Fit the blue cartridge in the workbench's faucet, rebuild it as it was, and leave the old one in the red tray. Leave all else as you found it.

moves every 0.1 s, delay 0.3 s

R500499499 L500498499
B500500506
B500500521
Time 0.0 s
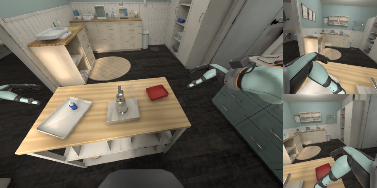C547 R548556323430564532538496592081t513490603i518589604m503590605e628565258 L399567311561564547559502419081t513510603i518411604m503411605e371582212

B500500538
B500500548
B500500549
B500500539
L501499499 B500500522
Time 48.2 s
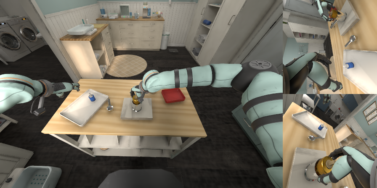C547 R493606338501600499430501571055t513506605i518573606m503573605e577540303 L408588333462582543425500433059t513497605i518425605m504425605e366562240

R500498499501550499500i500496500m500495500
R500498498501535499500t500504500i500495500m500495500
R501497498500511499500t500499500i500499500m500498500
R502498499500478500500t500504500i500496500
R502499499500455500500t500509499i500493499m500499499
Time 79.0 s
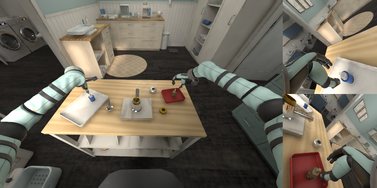C547 R561610371496600504430495571036t513515605i518564605m503564606e607563286 L409610360498600502562503422041t513487604i518434605m504434605e388579275

L499506499501525500500
L499507500501523500500
L500509500501519499500
L500514499501513499500
L500517499500508500500t500497500i500502500m500503500
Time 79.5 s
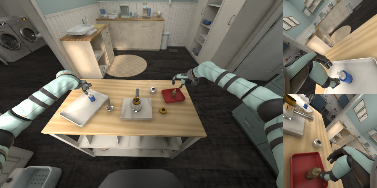C547 R561610371496600504430495571036t513515605i518564605m503564606e607563286 L409613360498600504527504404041t513487604i518434605m504434605e383578269

L500519499500504500500t500492500i500508500m500508500
L500518500t500495500i500505500m500505500
L500510500t500496500i500504500m500505500
Lt500496500i500504500m500505500
L501499498m500505500
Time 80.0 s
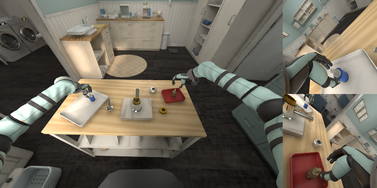C547 R561610371497600504430495571036t513515605i518564605m503564606e607563286 L409620360500600504505504400038t513486604i518435605m504435605e382581266

Lt500496500i500504500m500505500
L500499499t500501500i500504500m500500499
Lt500501500i500502501m500499500
Lt500493498i500502499m500503499
Lt501488497i500505498m500505499
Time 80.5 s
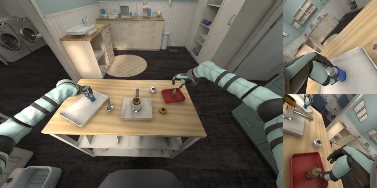C547 R561610371497600504430495571036t513515605i518564605m503564606e607563286 L409625361500600505505505400024t513480605i518443605m504443606e383583266

Lt501486496i499507497m500506498
Lt501489497
Lt501490498
Li500506499
Lt501489498
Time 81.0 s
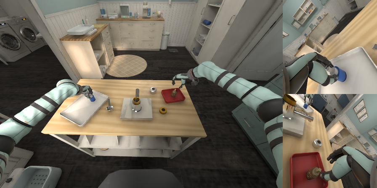C547 R561610371497600504430495571036t513515605i518564605m503564606e607563286 L409625361500600505505505400020t513477604i518445605m503444605e383583266

Lt501488497i500507498
R501497497501500500500t500498500i500503500m501502500 L500498499t501486496i500508498m501507498
R504492490504499497500e509492495 L500492499
R507486482507497493500t500498500m500502500 L501483499500501500500t501485496i499509498m500508498
R512479471510495489500t500495500i500504500m500505500 L506472497500505500500i499511497m500504499
R515476463512494486500t500497500i500502500m500502500 L512463495500510500500
R517473460514494485500t500493500i500506500m500506500 L517455494500514500500
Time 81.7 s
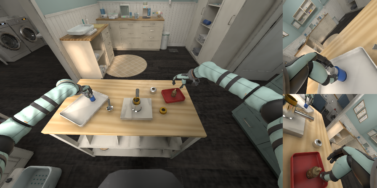C547 R562609370497600505430495571038t513514605i518565605m503565606e609561284 L409624360500600505505505400018t513476604i518445605m504445605e383582266

R518472459515493485500t500498500i500502500m500502500 L523451493500517500500
R517474462514494486500t500495500i500505500m500505500 L534456490500520500500
R515478468512495488500t500498500i500502500m500502500 L545466487500521500500
R511484476509496491500t500496500i500503500m500503500 L551477486500521500500
R507489484506497494500t500498500 L554486485499520499500
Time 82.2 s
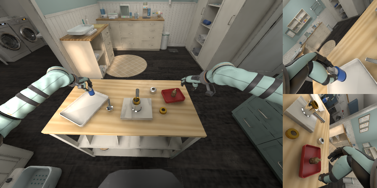C547 R571596352522592532421497561050t513508605i518571605m504571606e625548266 L416604359501600505484505401016t513476604i518445605m504448605e380573268

R503494492 L556492484499519499500
R501497497500499499500 L556496484500519499500
L556497484500518499500
R500499499500500500500 L557498483500518500500
L557498483500518500500
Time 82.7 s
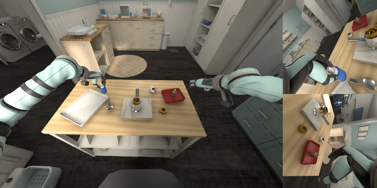C547 R576588342532582548417500556057t512505605i518574605m503574606e629540254 L441593352502600504452505413016t513476604i518445605m504448605e385570276

L555498484500517499500e532508521
R499498499 L552498485500516499500e532508519
L546499486500515499500e530505517
L533498489500511499500e523503512
L520498493500507499500
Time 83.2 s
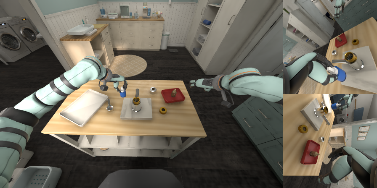C547 R576588341532582548417500556057t512504605i518574605m503574606e629540253 L472592343503600503425504434016t513476604i518445605m504448605e399573287

L508498496
hold
L499498498
hold
hold
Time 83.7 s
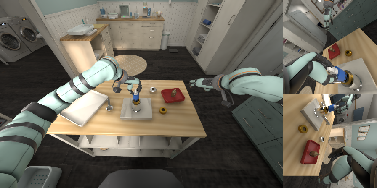C547 R576588341532582548417500556057t512504605i518574605m503574606e629540253 L491592338504600502413505451016t513476604i518445605m504448605e409574293

hold
hold
hold
L499499499
L498499500
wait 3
L499500499
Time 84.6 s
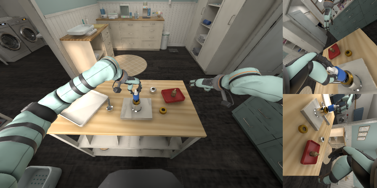C547 R576588341532582548417500555057t512504605i518574605m503574606e629540253 L491592338504600502413505451016t513476604i518445605m504448605e409574293

L499502501499500500500
L499503501498500500500
L499503500
L498503500t502485495i499512496
L498504499
L499504499
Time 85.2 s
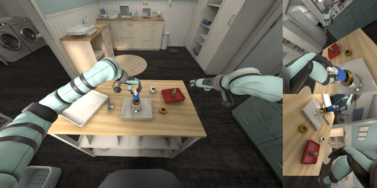C547 R576588341532582548417500556057t512504605i518574605m503574606e629540253 L491594339504600501413504451016t513476604i518445605m504448605e409575293

L500504499
L499504499
L499504499
L499504499
L499504499
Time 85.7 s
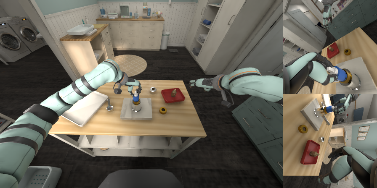C547 R576588341532582548417500555057t512504605i518574605m503574606e629540253 L491597339504600500413504451016t513475604i517445605m504448605e409576292

L499504499
L499504499
L499503499
L498503499
L498504499
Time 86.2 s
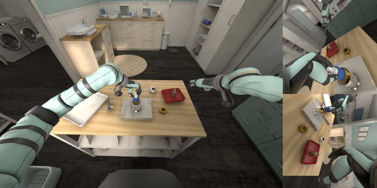C547 R576588341532582548417500555057t512504605i518574605m503574606e629540253 L491600339505600500413504451016t513475604i517445605m504448605e409578291

L499504499
L499504499
L498498499i500511497
hold
Lt500486496i500512496m500502499
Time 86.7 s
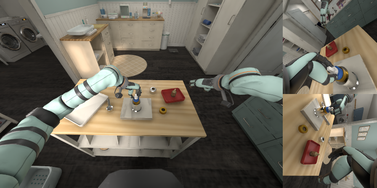C547 R576588341532582548417500555057t512504605i518574605m503574606e629540253 L491602339505600501413504451016t514475604i517445605m504449605e409580291

hold
hold
hold
L499499499500499500500
L499500499500495500500
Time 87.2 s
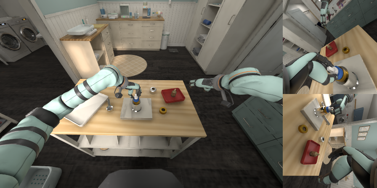C547 R576588341532582548417500555057t512504605i518574605m503574606e629540253 L491602339505600500413504451016t513475604i518445605m504449604e409580290

L499500499500492501500
L498501499500492501500
L498501500500493500500i499510497
L498501500500496500500
hold
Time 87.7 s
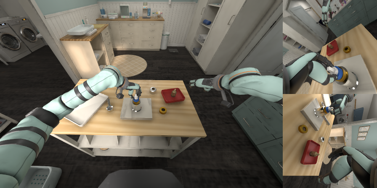C547 R576588341532582548417500555057t512504605i518574605m503574606e629540253 L491602339504600501416504445016t512475604i519445605m503448604e409580291

hold
L498500500500501500500
L498500500500505500500
L498501500500508500500t503485495
L498500500500509500500
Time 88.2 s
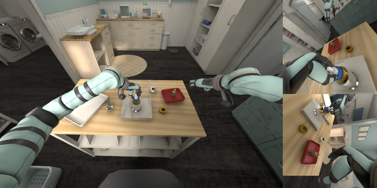C547 R576588341532582548417500556057t512504605i518574605m503574606e629540254 L491602339504600501420504440016t512475604i519445605m503448604e409580291

L498500499500509501500
L499500499500509501500
L499500499500509500500
L499500499500509500500
L499500500500508500500t499486496
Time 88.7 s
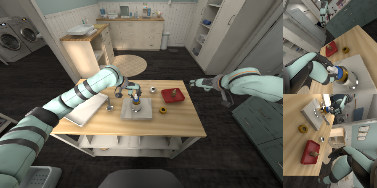C547 R576588341532582548417500555057t512504605i518574605m503574606e629540254 L491602339504600500412504453016t514475604i519444605m504448604e409579291

Lt500489497m500501500
hold
hold
R485506498496501503500 Lt500493498i499507498
R471515497491501507500 Lt500499500i500501500m500501500
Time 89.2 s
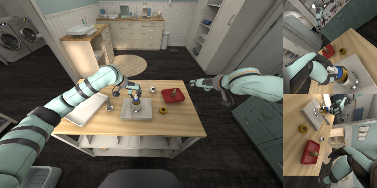C547 R576588341532582548417500555057t512504605i518574605m503574606e629540253 L491603339504600499407504464016t513475604i519444605m503448605e410579291

R461521497487501509500 Lt500501500i500499500m500499500
R455524496485502510500 L498497499
R452526496485502511500 L498491499i500499500m500499500
R453527496485502511500 L499483498t500501500i500499500m500498500
R455527496485502511500 L499477498500501500500t500506500i500494500m500492500
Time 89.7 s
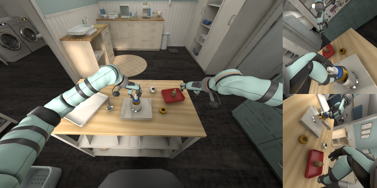C547 R563596340523591534418500557057t512504605i518574605m503574606e626546261 L491603339504600500407504464019t513477604i519443605m503447605e410579291

R460527496486502511500 L496475498t500503500i499498500m500495500
R471525497489501509500 L485480497503498501500t500507500i499494500m500492500
R482520498492501507500 L471487496506496503500t500503500i499498500m500497500
R491511498 L457490494508494505500t500508500i500493500m500492500
L449492493509494506500t500503500i500498500m500498500e464496477
